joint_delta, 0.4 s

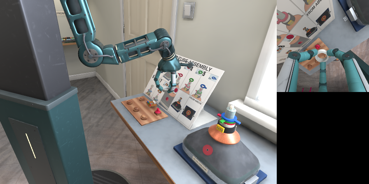R joints 61 4 103 26 -76 140, 302 -307 180, 1 0 -100, -93 36 -1, 32, tips 0 -25 151, 18 11 151, -23 13 152. Torso joints 811. Base. Camera -409 -443 523, 83 33 -45, 37 -93 0

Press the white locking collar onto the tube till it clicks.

R622578486523417475485t500520491i476487486m527483484 B500500500
